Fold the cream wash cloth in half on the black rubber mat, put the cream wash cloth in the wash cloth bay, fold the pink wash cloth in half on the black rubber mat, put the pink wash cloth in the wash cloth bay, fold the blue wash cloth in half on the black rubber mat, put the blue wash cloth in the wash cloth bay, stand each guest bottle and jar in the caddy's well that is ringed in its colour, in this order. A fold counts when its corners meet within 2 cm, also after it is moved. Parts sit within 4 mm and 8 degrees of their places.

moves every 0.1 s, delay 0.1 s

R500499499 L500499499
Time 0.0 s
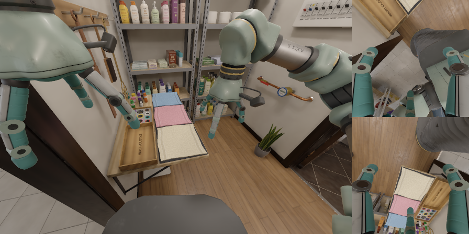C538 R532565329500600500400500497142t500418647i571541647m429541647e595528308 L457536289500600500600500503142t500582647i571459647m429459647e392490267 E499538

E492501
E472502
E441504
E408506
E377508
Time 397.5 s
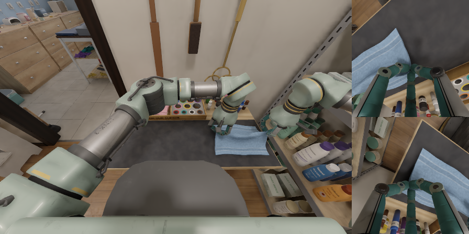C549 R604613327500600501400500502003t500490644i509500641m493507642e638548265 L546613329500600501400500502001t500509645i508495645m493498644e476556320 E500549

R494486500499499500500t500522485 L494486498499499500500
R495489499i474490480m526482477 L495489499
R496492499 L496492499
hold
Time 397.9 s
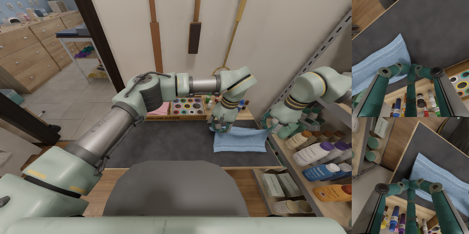C549 R602609328500600500400500501003t500490644i508499641m493506643e637547266 L545610329500600500400500501001t500509645i508495645m493498644e475554320 E500549

hold
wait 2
L499499499
R498496499e499496503 L498497498
R496492499500499500500e499493503 L495493498500499500500
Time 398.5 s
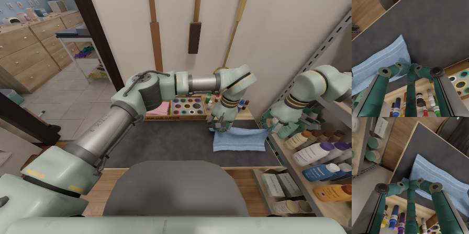C549 R602609327500600500400500501003t500490644i508499641m493506643e637547267 L545609329500600500400500501001t500509645i508495645m493498644e475553320 E500549

R493486500 L492488497
R491483500 L489485497
R488481501500499500500 L486482497500499500500
R486480502 L484480498
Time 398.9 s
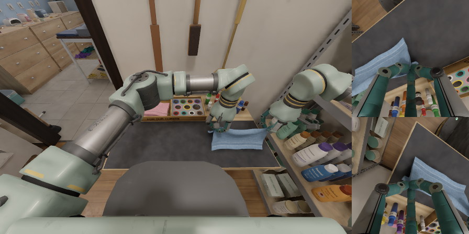C549 R604602331500600500400500500003t500490644i508499641m493506643e641541271 L546602332500600500400500500001t500509644i508495645m493498644e476547324 E500549

R483480501500499500500 L481481498500499500500
R479482501 L478483499
R475484501 L474484499501499500500
R471486502502500500500 L470485500
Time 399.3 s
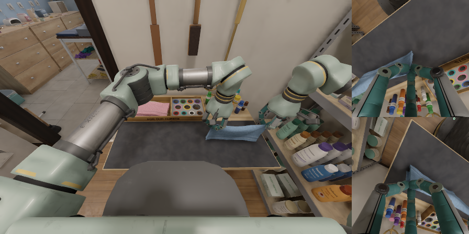C549 R598596332500600500400500499003t500490644i508499641m493506643e639539275 L540597331500600500400500499001t500509644i508495645m493498644e470544326 E500549

R467487502 L466486500502500500500
R464488501503500500500 L463488501503500500500
R461490502504500500500 L461490502504500500500
R460492503504500500500 L460492504504500500500
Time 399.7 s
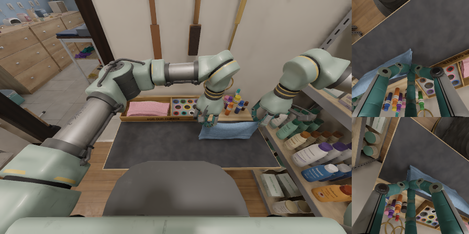C549 R588593333500600503400500499003t500490644i508499641m493506643e636537280 L530593332500600503400500499001t500509644i508495645m493498644e460542328 E500549

R459494505505500500500 L460494505504500500500
R459495506505499500500 L459495506504500500500
R459496507505499501500 L458496507504500500500
R458496508505500501500e479495528 L458496508505500501500
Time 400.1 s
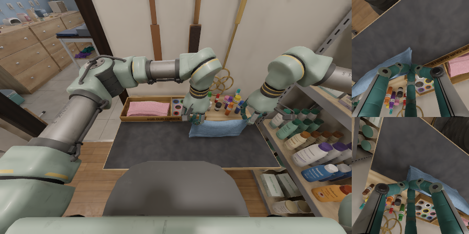C549 R575591335500600508400500499003t500490644i508499641m493506643e631536288 L517592334500600508400500499001t500509644i508495645m493498644e447540329 E500549

R458497508505500501500 L457497508505500501500
R457497508505500500500 L457497509505500501500
R458497508505500500500 L457497509505500500500
R458497509505500500500 L458497510505500500500
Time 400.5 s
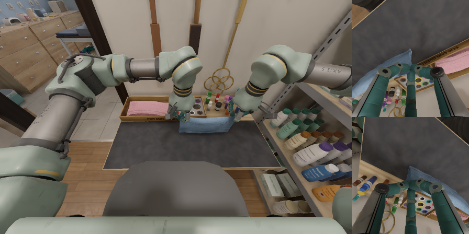C549 R562590338500599513400500499003t500490644i508499641m493506643e624534297 L504591337500599513400500499001t500509644i508495645m493498644e435539328 E500549

R458498509505500500500 L458498509505500500500
R459498510505500500500 L459499509505500500500
R460499509505500500500 L460499509504500500500
R461499509 L461499509504500500500
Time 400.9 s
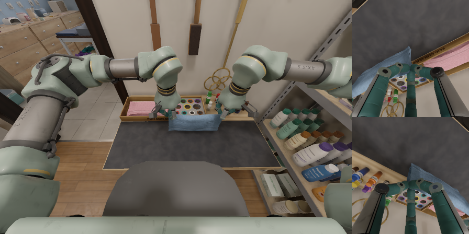C549 R550590341500598518400500499002t500490644i508499641m493506643e615533306 L492591341500598518400500499001t500509644i508495645m493498644e422538325 E500549

R463499509504500501500 L462499510504500500500
R464499509504500501500 L464499509504500500500
R466499509504499500500 L466499509504500500500
R468499509504500500500 L468499509
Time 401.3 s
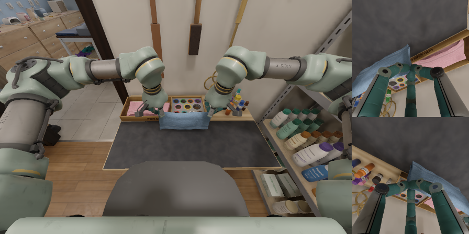C548 R536594344500597522400500499002t500490644i508499641m493506643e603536312 L477594343500598522400500500001t500509644i508495645m493498644e408542320 E500549

R470499509503500500500 L470499509503500501500
R472500508503500500500 L472500509503500500500
R475500508503500500500 L474500507503500500500
R477500507 L477500507503500500500i470518473
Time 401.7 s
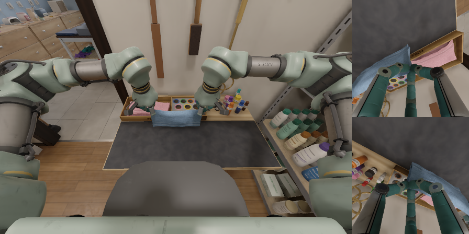C548 R527594347500597525400500500002t500490644i508499641m493506643e595536317 L468594347500597525400500500001t500509644i508495645m493499644e400542316 E500549

R480499506502500500500 L479499506
R483499505502500500500 L483499505
R487499503 L487499503501500500500
hold
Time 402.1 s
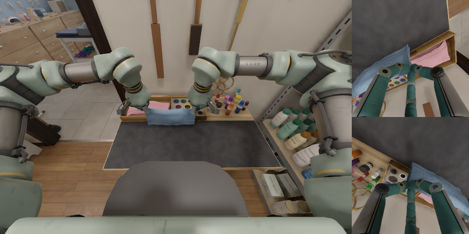C548 R521594349500596527400501500002t500490644i508499641m493506643e590536320 L462594349500596527400500500001t500508644i508495645m493499644e395543313 E500549

L497499500
Lt500477484
Li470519473
hold
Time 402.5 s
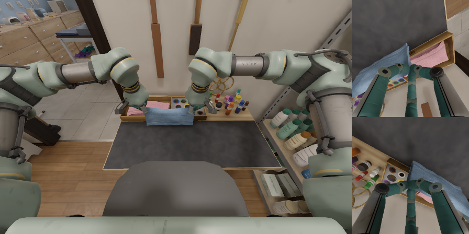C548 R520594349500596527400500500002t500490644i508499641m493506643e589536320 L462595349500596527400500500000t500508644i508494644m493501643e395543313 E500549

L500499499
hold
R501498499
hold
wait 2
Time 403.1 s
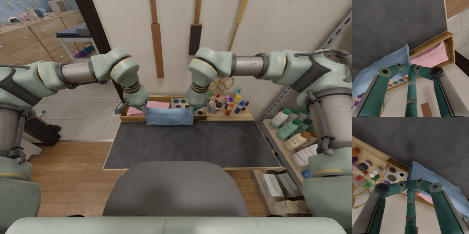C548 R520594349500596527400500500002t500490644i508499641m493506643e589536320 L461595349500596527400500500000t500508644i507494644m493501643e395543313 E500549

hold
R501501501 L500500501
R501503503 L500502503
R501506506 L501505506
R500507507 L501507507
R500509507 L501509507
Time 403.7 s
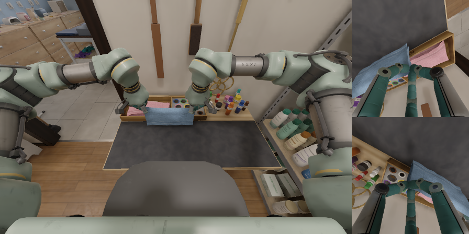C548 R520595351500596528400500500002t500490644i508499641m493506643e589537320 L461596350500596527400500500000t500508644i507494644m493501643e395544313 E500549

R500510505 L501510506
R500512503 L500512504
R500513501 L500513501501500500500
R500515498502500500500e501509501 L500515498502500500500
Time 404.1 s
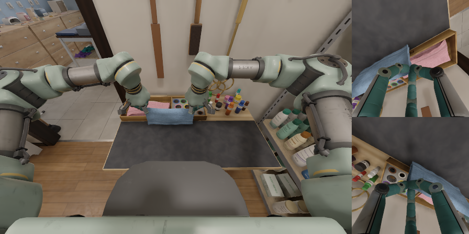C548 R520599352500596527400500500002t500490644i508499641m493506643e588540321 L462600352500596527400500500000t500508644i507494644m493501643e395547313 E500549

R500516495503500500500e500508501 L501516495503500500500
R500516492504500500500 L501516492504500500500
R500515489504500501500 L501515489504500500500
R500513485 L500512485
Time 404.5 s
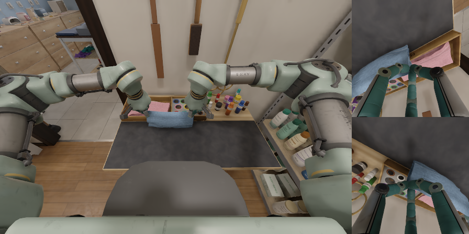C548 R520604352500595530400500500002t500490644i508499641m493506643e589543321 L462605351500595530400500500000t500508644i507494644m493501643e394550313 E500549

R501511482503500500500 L500511482503500500500
R501510479503500500500 L500510479503500500500
R501510478 L500510478
R501510478503500500500 L500510478502500500500
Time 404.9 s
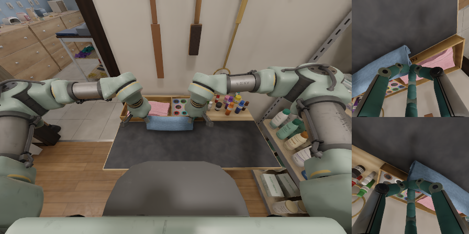C548 R520608346500594533400500500002t500490644i508499641m493506643e589545321 L462609346500594533400500500000t500508644i507494644m493501643e393553312 E500549

R500511478 L501511478502500500500
R500512479502499500500 L501511479502500500500
R500512479502499500500 L501512479502500500500
R501512480502500500500 L500513480502500500500
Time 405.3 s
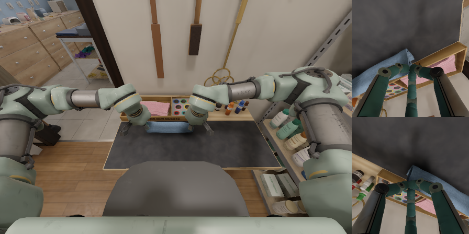C548 R520612340500593536400500499002t500490644i508499641m493506643e589548321 L462613340500594535400500500000t500508644i507494644m493501643e392556311 E500549

R501512480502500500500 L500513480503500500500
R500513480502500500500 L500513481
R500513481502500500500 L501513481502500500500
R500513482502500500500 L501512482502500500500
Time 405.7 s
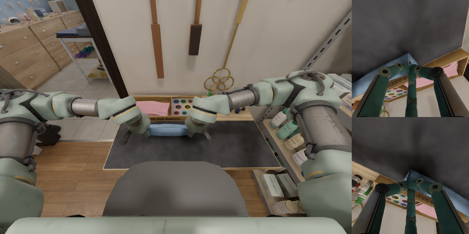C548 R520617334500593538400500499002t500490644i508499641m493506643e588551322 L462617334500593538400500500000t500508644i507494644m493501643e392559311 E500549

R500513483502500500500 L501512482
R501513483502500500500 L500512483502500500500e503507500
R501512484502500500500 L501512483e504502502
R501512485502500500500 L501512485502500500500e507491505
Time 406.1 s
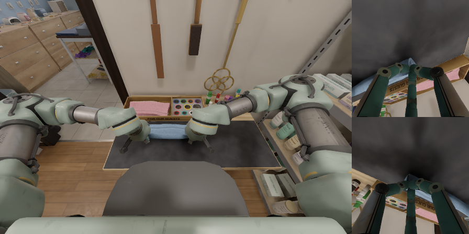C548 R520621329500592540400500499002t500490644i508499641m493506643e587554322 L462621329500592540400500500000t500508644i507494644m493501643e392562311 E500549

R500511486502500500500 L501512487502500500500e511478509
R500511487 L500511488e512475509
R500510489 L500509490e513475509
L500505492e509482506
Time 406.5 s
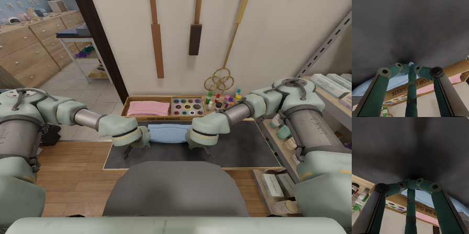C548 R520625325500591541400500500002t500490644i508499641m493506643e585557323 L462625325500591541400500500000t500508644i507494644m493501643e396555314 E500549

R501503495 Le504490503
hold
hold
R500499499 L500499499
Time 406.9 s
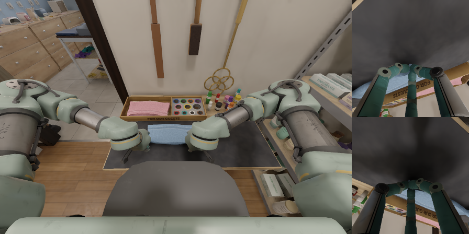C548 R520626324500591541400500499002t500490644i508499641m493506643e584557323 L462626324500591541400500500000t500508644i507494644m493501643e397552315 E500549

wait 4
L501499499
hold
hold
hold
R501500499 Le500504499
R501501498499500500500 L501499498498500501500e499507499
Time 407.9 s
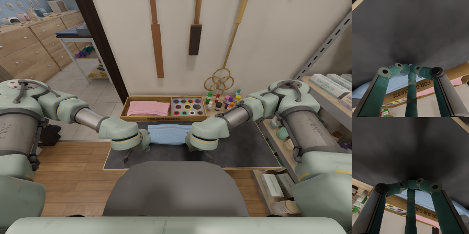C548 R520626324500591541400500499002t500490644i508499641m493506643e584558323 L462627324500591541400500500000t500508644i507494644m493501643e397552315 E500549

R501501498497500500500 L501500497497500501500e496510498
R501501497495499500500 L501500497496499501500e497511498
R501502497494499500500 L501501496495500500500
R500503496494499500500 L501501495494500500500
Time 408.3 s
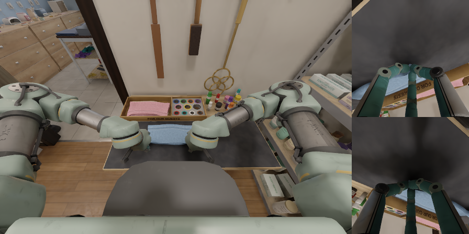C548 R521627323500593537400500499002t500490644i508499641m493506643e586559322 L462627323499593538400500499000t500508644i507494644m493501643e396555314 E500549

R500502495494500500500 L501501495494500500500
R500501495494500500500 L501501495494500500500
R500501495494500500500 L501501495494500500500
R501501495495500500500 L500501495494500500500
